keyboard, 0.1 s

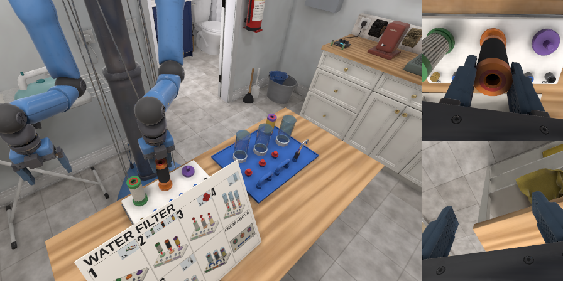R -504 579 435, 0 100 0, 88 0 47, 94. L -156 576 472, 0 100 0, 88 0 47, 40. Base. Camera 727, 1 70 72, 100 -2 0

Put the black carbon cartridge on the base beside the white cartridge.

L> f5 x6
